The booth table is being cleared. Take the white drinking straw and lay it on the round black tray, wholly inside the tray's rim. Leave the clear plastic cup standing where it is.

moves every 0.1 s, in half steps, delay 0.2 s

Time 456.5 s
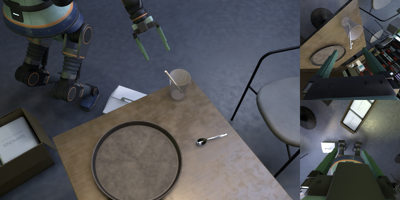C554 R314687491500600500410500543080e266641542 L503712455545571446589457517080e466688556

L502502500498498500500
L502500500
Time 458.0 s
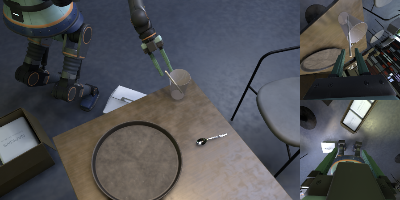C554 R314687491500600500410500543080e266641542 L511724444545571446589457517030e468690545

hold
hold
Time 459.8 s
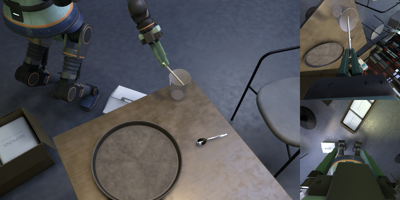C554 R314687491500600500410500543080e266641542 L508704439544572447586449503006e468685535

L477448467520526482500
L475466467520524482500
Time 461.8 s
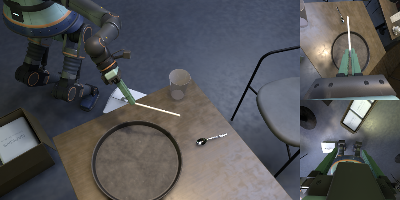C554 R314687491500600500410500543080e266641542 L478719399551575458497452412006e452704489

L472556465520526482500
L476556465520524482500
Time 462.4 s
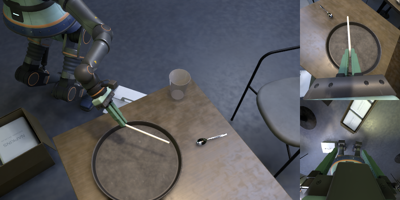C554 R314687491500600500410500543080e266641542 L469737388555573458464476410006e443710482

L480540476516522484500
L484534480513518487500
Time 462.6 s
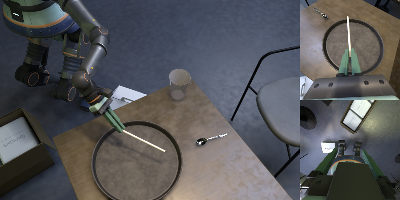C554 R314687491500600500410500543080e266641542 L467742385556572459454485412006e439712479

L488528483511514491500
L491520487507508495500
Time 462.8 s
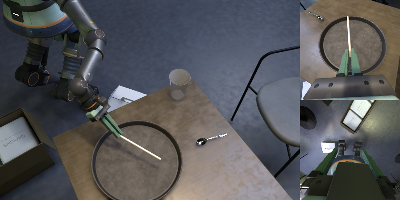C554 R314687491500600500410500543080e266641542 L465747382557571459445495416006e437713478

L495514493502504496500
L496506496
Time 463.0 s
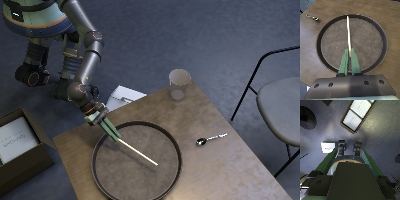C554 R314687491500600500410500543080e266641542 L464749381557571459443498418006e435714477

L498504498
hold
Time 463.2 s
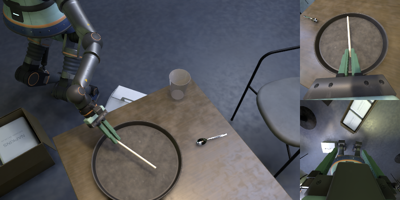C554 R314687491500600500410500543080e266641542 L463750380557570458442499419006e434714476

hold
hold
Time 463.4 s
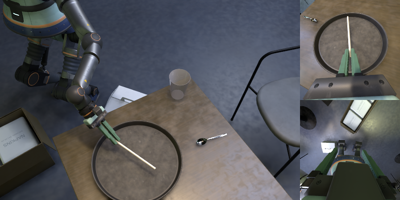C554 R314687491500600500410500543080e266641542 L463750380557570458442499419006e434714476

L500500500
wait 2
L504522496
L511546493
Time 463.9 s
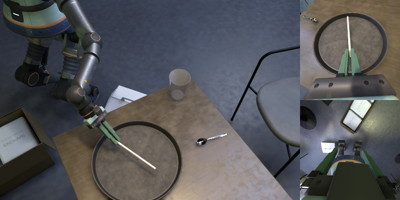C554 R314687491500600500410500543080e266641542 L463750380557570458442499418006e434714476

L511554493
L508546497
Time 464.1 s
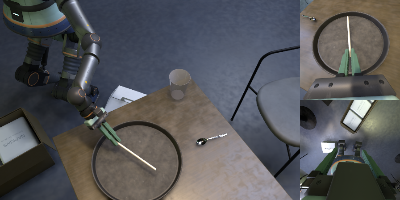C554 R314687491500600500410500543080e266641542 L464755379557571458442499418006e433715476

L504534498
L502520500
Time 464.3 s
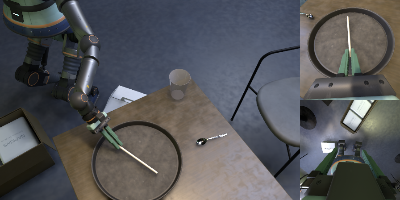C554 R314687491500600500410500543080e266641542 L465760379557571458442499418006e431717475

L500508500
L500504500502500500500
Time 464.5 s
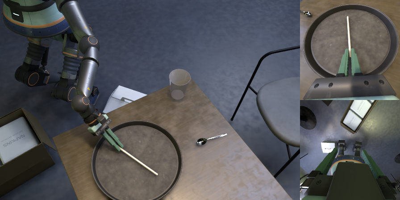C554 R314687491500600500410500543080e266641542 L465763379558570458442499418006e431717475

hold
hold
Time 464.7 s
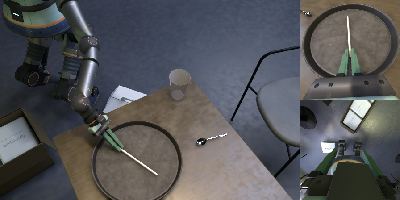C554 R314687491500600500410500543080e266641542 L465763379558570458442499418006e431718475

L500498500500500500540
L500496500500500500540
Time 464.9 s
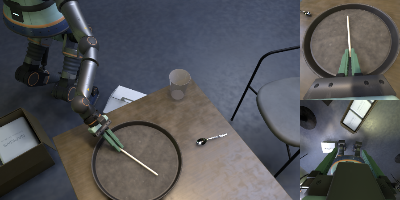C554 R314687491500600500410500543080e266641542 L465763379558570459442500418006e430717475

L500488500502500502540
L498476502500500502540
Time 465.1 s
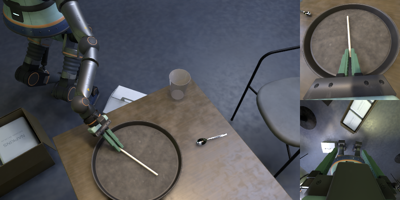C554 R314687491500600500410500543080e266641542 L465763379558570458442500418006e431717475

L489454513500500500540
L477432526500500500540
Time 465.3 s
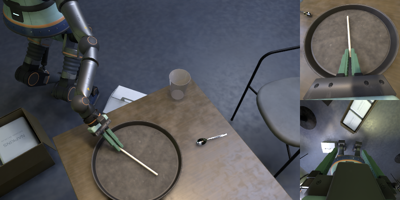C554 R314687491500600500410500543080e266641542 L465760379558570459442499418006e431717475

L468412533500500500540
L466406537500498500540
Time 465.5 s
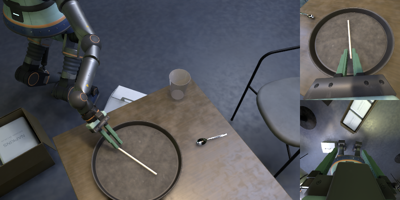C554 R314687491500600500410500543080e266641542 L463753382558570458442499419022e435715478

L466406535500498500540
L468410533502500500540
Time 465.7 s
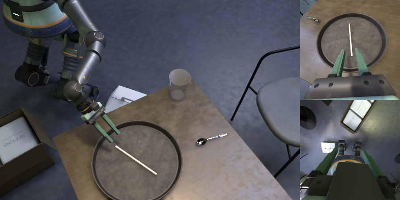C554 R314687491500600500410500543080e266641542 L459743385558570458442499419040e439713479

L477432526502500502500
L484452518
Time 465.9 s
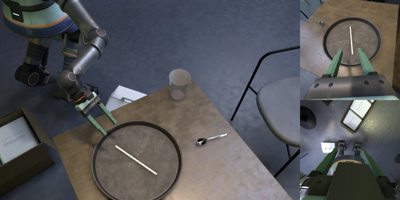C554 R314687491500600500410500543080e266641542 L456733389558570458442500419058e441710480

L491476509
hold
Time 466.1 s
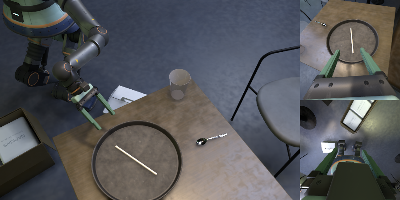C554 R314687491500600500410500543080e266641542 L454727391557571458442499419076e441709480

hold
hold
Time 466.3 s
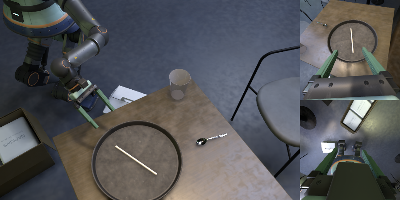C554 R314687491500600500410500543080e266641542 L454726392557571459442499419080e441709480

hold
hold
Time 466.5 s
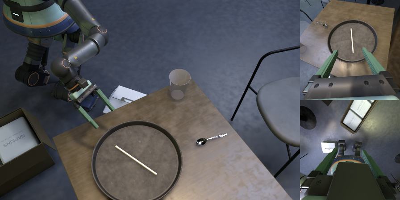C554 R314687491500600500410500543080e266641542 L454726392557571459442499419080e441709480

hold
hold
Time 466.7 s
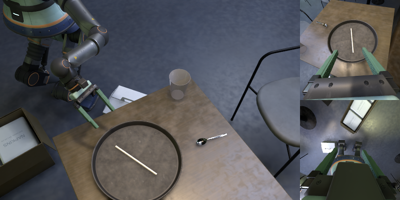C554 R314687491500600500410500543080e266641542 L454726392557571459442499419080e441709480

hold
hold
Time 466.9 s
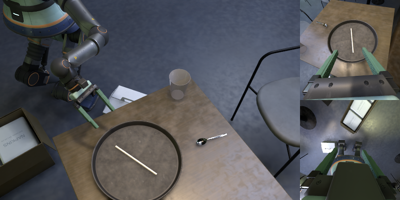C554 R314687491500600500410500543080e266641542 L454726392557571459442499419080e441709480

hold
hold
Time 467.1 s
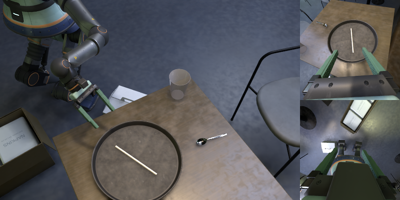C554 R314687491500600500410500543080e266641542 L454727392557571459442499419080e441709480

done
